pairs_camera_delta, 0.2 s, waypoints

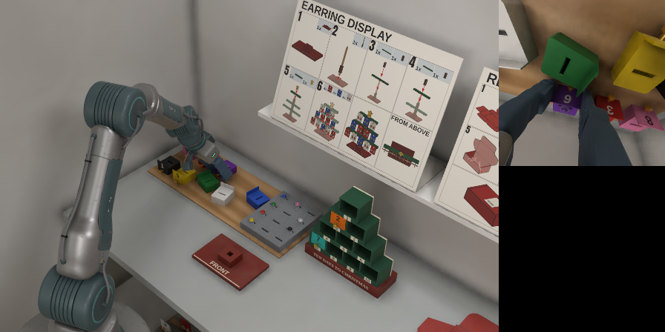R -103 7 2007, 31 50 81, -72 -43 54, 43. Base. Camera 1277, 0 -78 -62

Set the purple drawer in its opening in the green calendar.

position x=+0 y=-11 z=-8 rotation rx=+0.4 ry=+0.0 rz=+0.0 grip=-3 | base forward=+0 left=+0 turn_left=+0.0
